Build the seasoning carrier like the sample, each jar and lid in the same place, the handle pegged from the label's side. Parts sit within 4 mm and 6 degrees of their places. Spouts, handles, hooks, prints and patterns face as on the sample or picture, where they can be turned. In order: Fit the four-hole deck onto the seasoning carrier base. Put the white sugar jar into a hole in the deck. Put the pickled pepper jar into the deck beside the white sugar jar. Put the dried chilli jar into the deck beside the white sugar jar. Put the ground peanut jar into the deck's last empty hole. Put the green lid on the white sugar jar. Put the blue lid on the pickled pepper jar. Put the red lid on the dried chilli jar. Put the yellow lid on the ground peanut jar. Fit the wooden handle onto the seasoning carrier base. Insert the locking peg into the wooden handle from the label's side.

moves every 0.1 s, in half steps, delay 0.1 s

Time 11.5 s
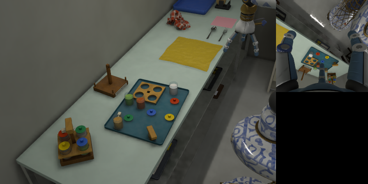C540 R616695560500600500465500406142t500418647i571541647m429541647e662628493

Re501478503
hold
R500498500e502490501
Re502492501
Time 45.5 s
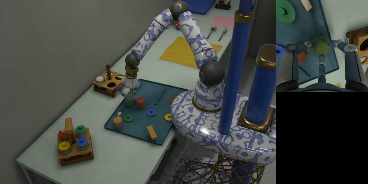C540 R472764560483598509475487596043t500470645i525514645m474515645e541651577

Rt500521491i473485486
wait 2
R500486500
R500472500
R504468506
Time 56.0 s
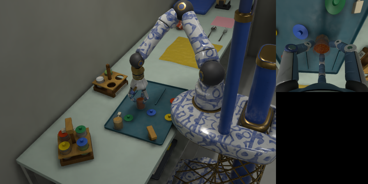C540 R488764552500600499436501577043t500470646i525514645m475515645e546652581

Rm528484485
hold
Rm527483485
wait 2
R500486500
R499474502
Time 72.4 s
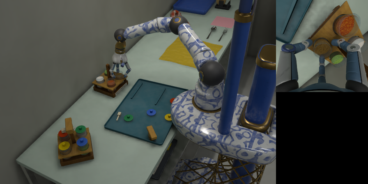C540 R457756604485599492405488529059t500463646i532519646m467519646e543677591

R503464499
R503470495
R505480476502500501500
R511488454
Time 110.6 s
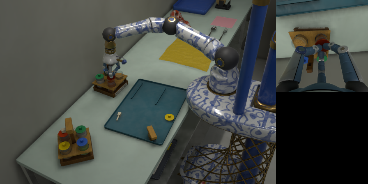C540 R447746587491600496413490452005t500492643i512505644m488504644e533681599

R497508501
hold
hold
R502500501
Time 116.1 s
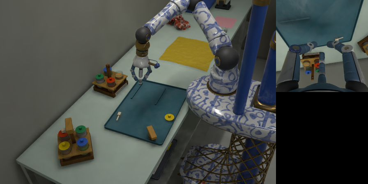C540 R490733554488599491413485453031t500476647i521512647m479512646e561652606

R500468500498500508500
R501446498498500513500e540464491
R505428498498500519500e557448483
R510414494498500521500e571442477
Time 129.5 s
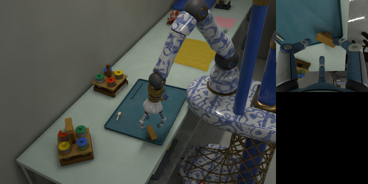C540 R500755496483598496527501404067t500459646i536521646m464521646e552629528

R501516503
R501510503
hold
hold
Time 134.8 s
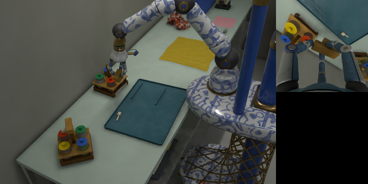C540 R459728571486599504471499404038t500465648i521511648m480511648e543635559

R453472586502520501500
R455474587501518503500
R457478584501516503500
R465484572502514501500
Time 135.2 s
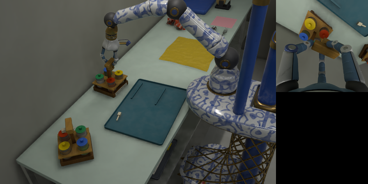C540 R448721593486599506456500410038t500465648i521511648m480511648e533648568

R474492558502512501500
R489504537501508503500
R500512518
R504514506
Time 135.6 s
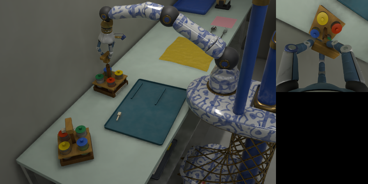C540 R444721604486599508449500414038t500465648i521511648m480511648e529654572

R502512501
R501508498
R501502498
hold
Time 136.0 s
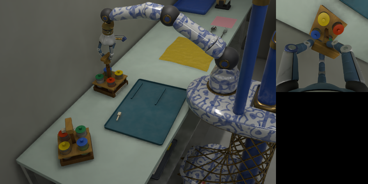C540 R444723604486599508449500414038t500465648i521511648m480511648e529654572

R500500500
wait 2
R500502500501504498500
R498506499500506496500
R498510499500504496500
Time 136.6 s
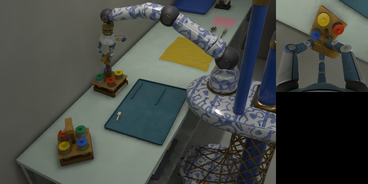C540 R444724604488599509447501415038t500465648i521511648m480511648e528656571

R500514500501502498500
R500516500
R500518500
R500524500
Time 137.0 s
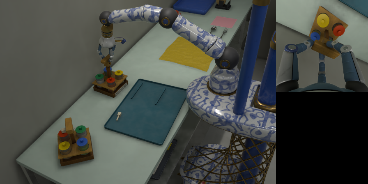C540 R444727604489599509446501416038t500465648i521511648m480511648e527657571

R500526500
R500522500
R500518500
R502512501
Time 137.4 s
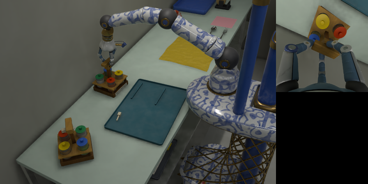C540 R444733604489599509446502416038t500465648i521511648m480511648e527658572

hold
R500500500
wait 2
Rt500488500i508505500m492505500
Rt500484499i507504499m493504499
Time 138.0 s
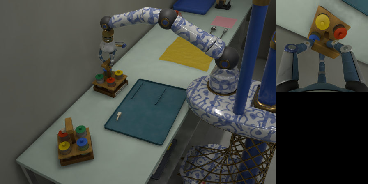C540 R444733604489599509446501416038t500465648i521511648m480511648e527658572

Ri507504498m493504498
Rt500500499i507504499m493504499
Rt500506500i503503500m496502500
Rt500507500m498501501
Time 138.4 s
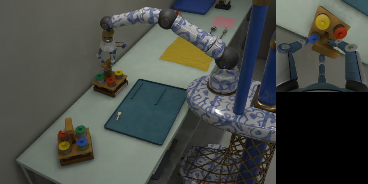C540 R444733604489599509446501416059t500454647i530516646m471517646e527658572

hold
Ri499500500
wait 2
R500484500
R500468500
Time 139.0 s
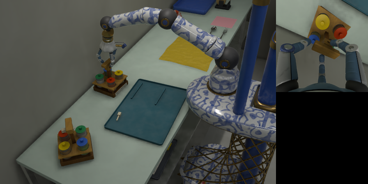C540 R444733604489599509446502416057t500458647i529517647m470517647e527658572

R499462497
R497466492499500502500
R500480473498500504500
R506494452496498505500
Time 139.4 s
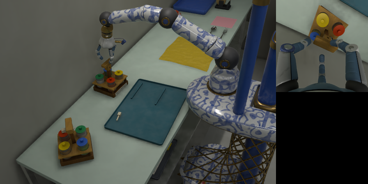C540 R443726603487599509446501416057t500458647i529517647m470517647e528655570

R511512432492494503500e518462471
R515530418489490504500e519464474
R519542411486486502500
R524546409484484501500
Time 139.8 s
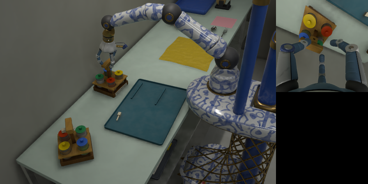C540 R446730586484599502451494413057t500458647i529517647m470517647e532647565

R525552412484484501500
R524556414484484501500
R523558416482484500500
R525558417483484498500
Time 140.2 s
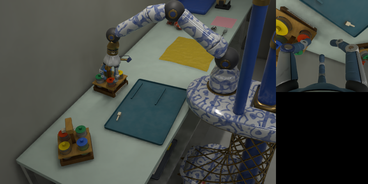C540 R451742566484598488462483409057t500458647i529517647m470517647e533646565

R525560417483484498500
R523562420486484497500
R521558430488486497500
R520552441490488497500
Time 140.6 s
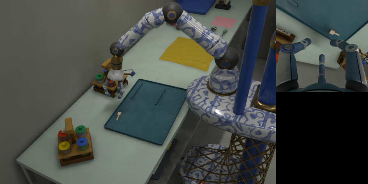C540 R455754550487596477472474408057t500458647i529517647m470517647e531648565

R516542459493492496500
R510532480
R505524494499498497500
R503516499
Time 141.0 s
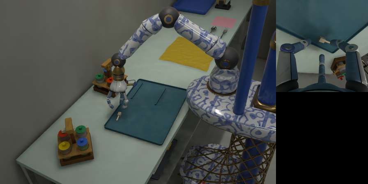C540 R459764540491595471477470407057t500458647i529517647m470517647e527654565

R499508502
R499504502
hold
hold
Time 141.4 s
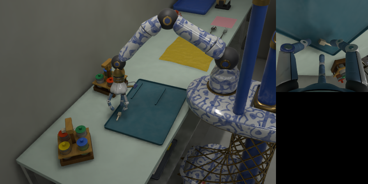C540 R459766540492595471477470407057t500458647i529517647m470517647e527655565

R500498500
hold
Rt500511500i492495500m508496500
Rt500508504
Rt500508504
Rt500511502
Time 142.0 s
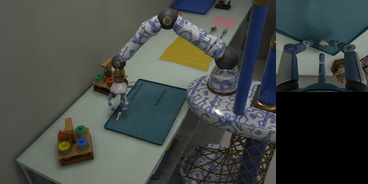C540 R459766540492595471477470407042t500466649i523513647m477514647e527655565

Rt500516499
Rt500517497
Rt500514496
hold
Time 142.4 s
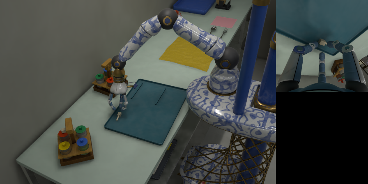C540 R459766540492595471477470407028t500484649i521512647m478513647e527655565

Rt500504499
hold
hold
hold
R500516500
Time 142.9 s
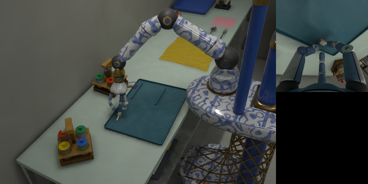C540 R459766540492595471477470407024t500490647i521512647m478513647e527655565

R501534503
R501536503
R502530501
R500518500
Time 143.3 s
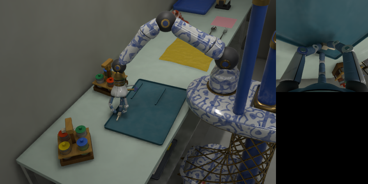C540 R459773541492595471477470407024t500490647i521512647m478513647e524659566

hold
hold
Ri496498501m504498501
Rt500505499
Rt500507498m504498501
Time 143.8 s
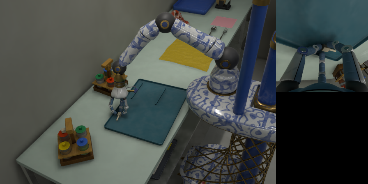C540 R459774541492595471477470407021t500491646i520511647m480512648e524660566

Rt500505498i495497499m505497499
Rt500500499i495497499m505497499
Rt500498501
Rt500498501m503498499
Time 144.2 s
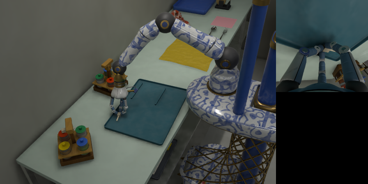C540 R459774541492595471477470407010t500496645i515508647m485509647e524660566

Ri496499499m504498498
Rt500499500i495499498m506497497
Ri494499498m507497497
Ri493499498m508498497
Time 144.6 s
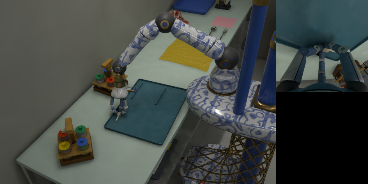C540 R459774541492595471477470407009t500494646i514508647m486507647e524660566

hold
R500498500i492500497m508500497
R500486500
R500476500498502499500
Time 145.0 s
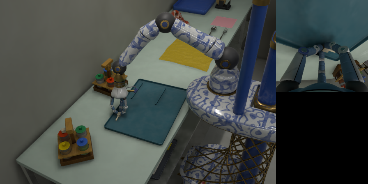C540 R459773541492595471477470407009t500494646i514508647m486507646e524659566

R502476505498508499500
R503480512500514500500
R503480521500520500500
R505478527500526500500
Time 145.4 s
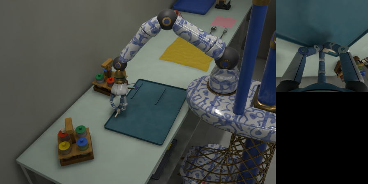C540 R459768543489595472468470410009t500494646i514508647m486507646e527655566

R505476531500532500500
R505476531498534499500
R505476531498536499500
R504478533500536500500
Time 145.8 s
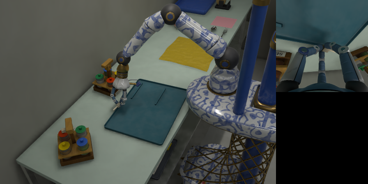C540 R460763550482595474446469422009t500494646i514508647m486507646e532649567

R506478529500536500500
R504480529500536500500
R504480529500534500500
R504480529500534500500
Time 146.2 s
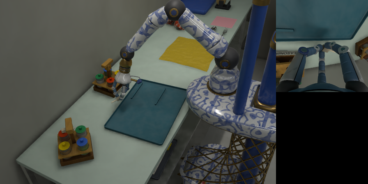C540 R461758557476595480427469440009t500494646i514508647m486507646e536643565

R502480528500536500500
R503480526501536498500
R505480527501536498500e509482473
R504480529500536500500e510484474
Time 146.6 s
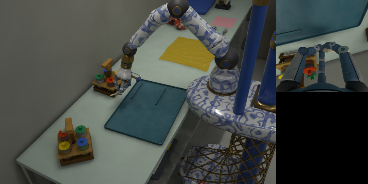C540 R462754563472595487413469462009t500494646i514508647m486507646e539639561

R504482529500536500500
R502482528501536498500
R503480526501536498500
R502480528502536501500
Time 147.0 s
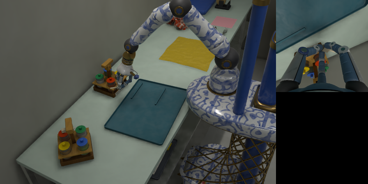C540 R462750570470595495406469488009t500494646i514508647m486507646e541637556

R503480530502534501500
R503480530501534498500
R503480530501536498500
R501480530500536500500
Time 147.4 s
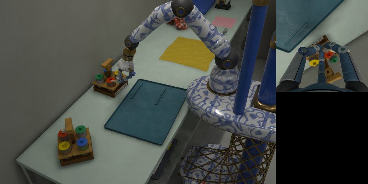C540 R463745577470595504406470513009t500494646i514508647m486507646e542635551

R502480532500536500500
R501478534501536498500
R500480531503534499500
R499482530503530499500
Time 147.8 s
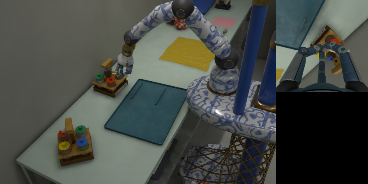C540 R463741583472595511411470536009t500494646i514508647m486507646e542635548

R496486527501524498500
R492492521500518500500
R489496513502510501500
R489498508
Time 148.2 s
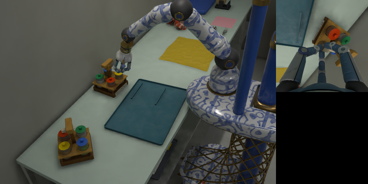C540 R462739589474595516419470550009t500494646i514508647m486507646e540636546

R493500505
R496500503
hold
R500500500
hold
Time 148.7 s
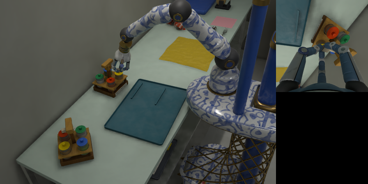C540 R461739590474595516419470550009t500494646i514508647m486507646e539637546

hold
R499498502500496500500
R497498505499490502500
R495500506499490502500
R492500507499492502500
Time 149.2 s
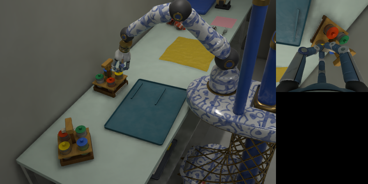C540 R460739590473595515417469546009t500494646i514508647m486507646e539637548

R488500507
R485500508
R484500510
R481500511
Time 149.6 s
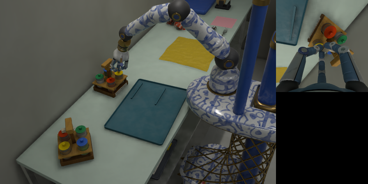C540 R457739592472595514416469544009t500494646i514508647m486507646e537639550

R478498514
R480500515
R480500513
R481500511
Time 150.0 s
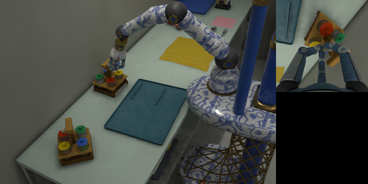C540 R453739595472595514416469544009t500494646i514508647m486507646e534642552

R488500507
R494500504
hold
R499500502
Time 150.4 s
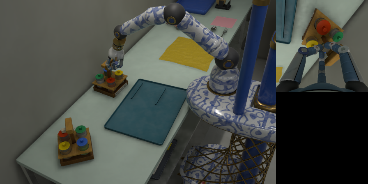C540 R451739596472595514416469544009t500494646i514508647m486507646e533643552

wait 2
Rt500495501i504502500m496502499
hold
Rt500496501
Ri503502500m496503501
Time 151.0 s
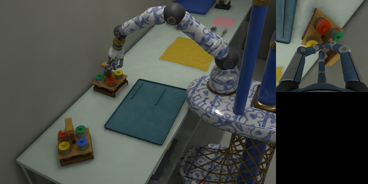C540 R451739596472595514416469544016t500489646i517509647m483508645e533643553

Ri501501500m498502501
Ri500501500
Rm500501501
hold
Rm501500500
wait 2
R512500493t500490500
